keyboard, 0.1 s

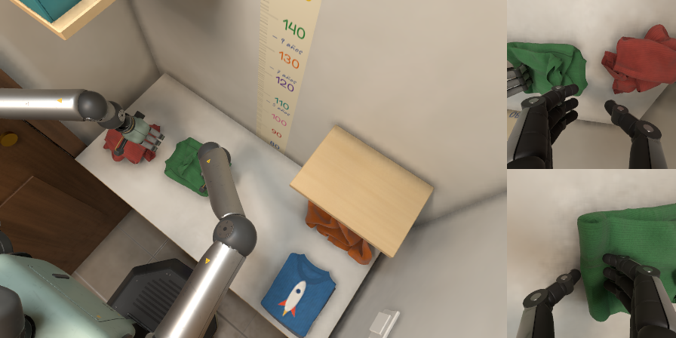R -124 1155 396, -10 99 6, -85 -12 52, 33, tips 0 -26 144, 23 25 146, 0 25 146, -23 25 146. L -349 1003 493, 15 97 19, -84 3 54, 40, tips 0 29 145, 23 -28 147, 0 -28 146, -23 -28 147. Base. Camera 1176, 1 94 35, 100 -1 0

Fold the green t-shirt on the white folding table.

R> a1 w1 x18 thumb 0 4 -2 index 0 -2 0 middle 0 -2 -1 ring 0 -2 0
